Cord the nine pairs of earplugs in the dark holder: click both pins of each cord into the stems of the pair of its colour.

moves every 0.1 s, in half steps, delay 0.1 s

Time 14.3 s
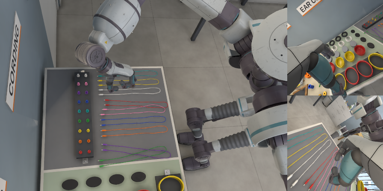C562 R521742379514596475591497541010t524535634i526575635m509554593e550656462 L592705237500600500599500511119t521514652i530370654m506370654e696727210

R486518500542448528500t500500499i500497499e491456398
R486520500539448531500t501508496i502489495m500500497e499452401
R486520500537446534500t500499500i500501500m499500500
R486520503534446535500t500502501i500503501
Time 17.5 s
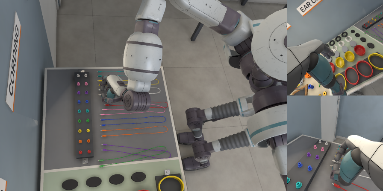C562 R501763383457590502487491599002t524542633i527574635m509554593e546654444 L592705237500600500599500511119t521514652i530370654m506370654e696728210

R500512500
R500512500
R500512500
R500510500
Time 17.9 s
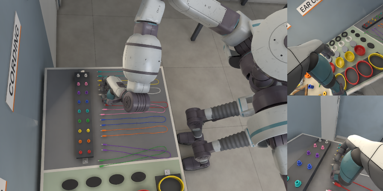C562 R501765383457590502487491599002t524542633i527574635m509554593e545656443 L592705237500600500599500511119t521514652i530370654m506370654e696728210

R500510500
R500510500
R500512500
R500512500
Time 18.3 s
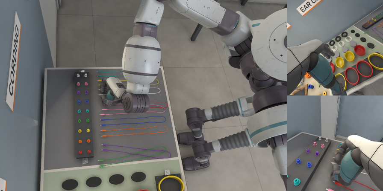C562 R501767383457590502487491599001t525543633i527574635m509554593e545657443 L593705237500600500599500511119t521514652i530370654m506370654e696728210

R500500500
hold
Rt498499500
Rt499499500
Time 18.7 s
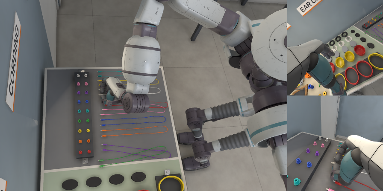C562 R501767383457590502487491599001t525543633i527574635m509554593e545657443 L593705237500600500599500511119t521514652i530370654m506370654e696728210

hold
hold
hold
R502502501498500499500
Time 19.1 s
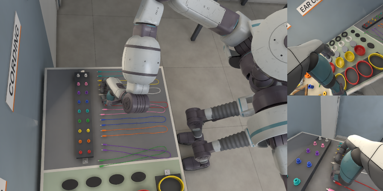C562 R501767383457590502487491599002t524542633i527574635m509554593e545657443 L593705237500600500599500511119t521514652i530370654m506370654e696728210

R502504501t500501500i500498500
R502506501t500505500i500495500
R500508500
Ri500495500
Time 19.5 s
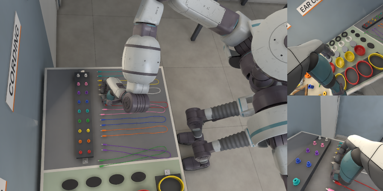C562 R501768383457590501487492599000t525546633i527570635m509554593e545658444 L593705237500600500599500511119t521514652i530370654m506370654e696728210

Rt499503500i501495500
hold
Rt499499500i500499499
Rt500502498i501498497m500500498
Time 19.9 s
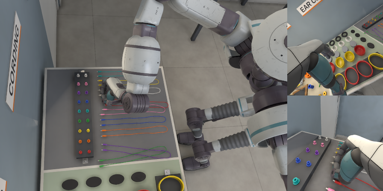C562 R501768383457590502487492599000t525547633i528568636m509554593e545658444 L593705237500600500599500511119t521514652i530370654m506370654e696728210

Rt500504497i501496496m500499496
Rt500504498
Ri500495498m500500496
Rm500500496
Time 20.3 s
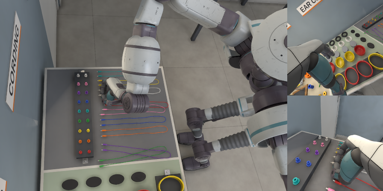C562 R501768383457590502487492599000t525547632i528568635m509554588e545658444 L593705237500600500599500511119t521514652i530370654m506370654e696728210

R500502500m500500496
Rt500505498m500500496
R500494500t500506498i501494497m500500496
R500482500501500498500t500506497m500500496
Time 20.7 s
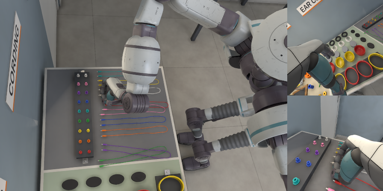C562 R501768383457590502487492599000t525547633i527568635m509554583e545658444 L592705237500600500599500511119t521514652i530370654m506370654e696728210

R496464502501496496500t500505498i501495497m500500496
R492450504501488488500t500503499i501497498m500501497e514480541
R483442510503476478500m500502499e516492566
R476442518507464468500e521486572
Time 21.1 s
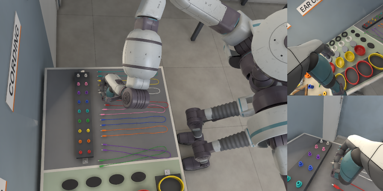C562 R500758384465594500478492597000t525547633i528568635m509555579e547654451 L593705237500600500599500511119t521514652i530370654m506370654e696728210

R467448521511452462500i500496498e521494572
R462454520516444458500i500497499m500500501e518500563
R461468522524440453500e512500539
R459476521530436455500t501504498i501496498e506498516
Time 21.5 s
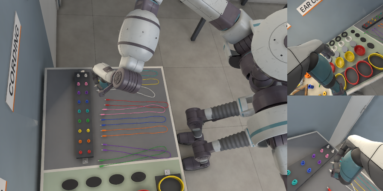C562 R494749389495600504442494581000t524547633i527568636m509556580e551653463 L593705237499600500599500511119t521514652i530370654m506370654e696728210

R459486518537434460500i501495497m500500499e495516504
R462494518542432463500t501505497i501494497
R462500518547432469500t501506497
R464498514550432476500t501507496i501493496m500500499e491504474
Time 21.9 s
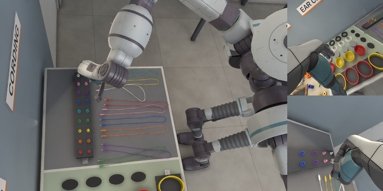C562 R485747395513591540407497537000t525547633i527568636m509556579e550654460 L592705237500600500599500511119t521514652i530370654m506370654e696728210

R468500515553432482500t501507497e491510482
R470504516555432489500e492518494
R472502517554432498500e495516504
R474504517554434502500e498520518
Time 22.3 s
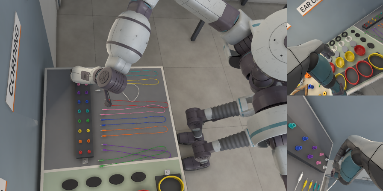C562 R479746399495571571400498495000t525547633i527568636m509556579e548657458 L592705237500600500599500511119t521514652i530370654m506370654e696728210

R477500516548440508500e504504519
R482504517541446511500e506504523
R485510512533454512500t501506497i501494497e504522534
R489524512527464511500e500530529
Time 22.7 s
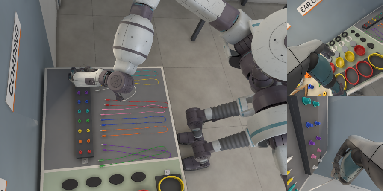C562 R473745402461545580410500457000t525547633i527568636m509556579e549660463 L593705237500600500599500511119t521514652i530370654m506370654e696728210

R493534510516478508500t500507497i501492496
R496534502507490504500t500506497i501493496
R501526498t500504498i501495497
Rt500503499i501496498
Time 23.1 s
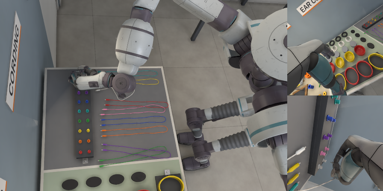C562 R472751403452538579415500448000t525547633i527568636m509556579e548664465 L592705237500600500599500511119t521514652i530370654m506370654e696728210

R500502500m500500501
hold
hold
R499504502
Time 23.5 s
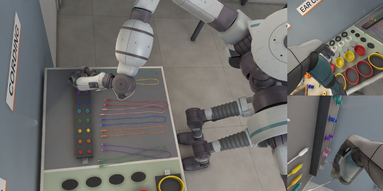C562 R472752403452538579415500448000t525547633i528567636m509556580e548664465 L593705237500600500599500511119t521514652i530370654m506370654e696728210

R497510505
R497512508
R498510503
R500508500
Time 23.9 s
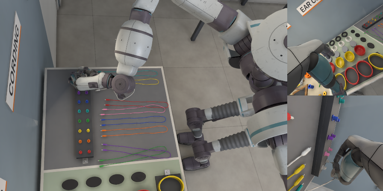C562 R471753404452538579415500448000t525547633i528567636m509556580e547665465 L592705237500600500599500511119t521514652i530370654m506370654e696728210

R500510500
R500510500
Rt501504498m500500501
Rt501505498i501495497m500501500
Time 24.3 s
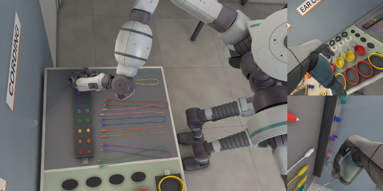C562 R471755404452538579415500448000t524547633i528567636m509556580e547666464 L593705237500600500599500511119t521514652i530370654m506370654e696728210

Rt501506497i501494496m500500499
Rt501507497i501493496m500500499
R502504501t503514492i503486491m500499501
R502506501t504523486i505478485
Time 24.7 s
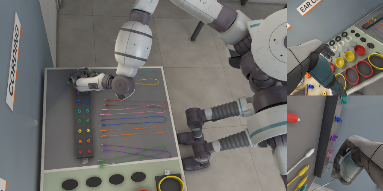C562 R471755404452538579415500448000t523547633i527567636m509556579e547666465 L593705237500600500599500511119t521514652i530370654m506370654e696728210

R502512501t505527483i506475481m500500501
R500516500m500500499
R503520499i506474480
R503524499t506526483i506473480
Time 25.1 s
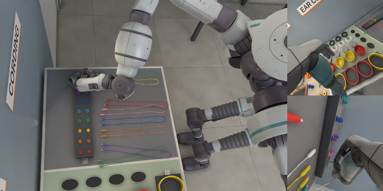C562 R472756404452538579415499448000t522549633i527568636m509555580e547667464 L593705237499600500599501511119t521514652i530370654m506370654e696728210

Rm500501499
R502520501
R502516501
hold
